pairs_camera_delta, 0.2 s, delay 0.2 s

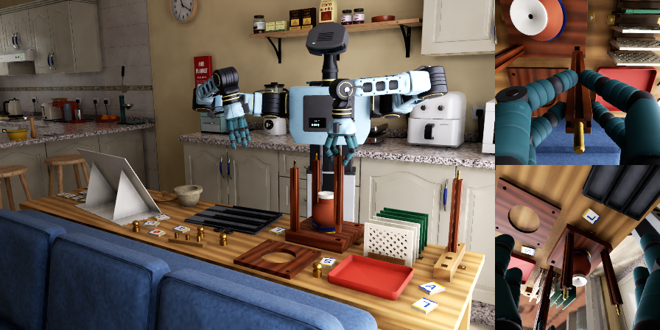R -22 -81 1469, 23 96 18, 10 -20 97, 112, tips 19 -66 131, 19 66 131, -19 66 131, -19 -66 131. L 297 -16 1352, 3 98 20, 82 9 -57, 0, tips 18 9 129, 19 -8 128, -19 -16 131, -19 18 131. Base. Camera 556, -2 -98 -20

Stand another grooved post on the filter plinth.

R: position x=+0 y=+0 z=+0 thumb thumb_x=+0 thumb_y=+0 thumb_z=+0 index index_x=+0 index_y=+0 index_z=+0 ring ring_x=+0 ring_y=+0 ring_z=+0 | L: position x=+0 y=+17 z=+5 rotation rx=+0.0 ry=+0.0 rz=+0.5 grip=-1 thumb thumb_x=+0 thumb_y=-2 thumb_z=-1 index index_x=+0 index_y=+4 index_z=-2 middle middle_x=+0 middle_y=+14 middle_z=-6 ring ring_x=+0 ring_y=-15 ring_z=-5
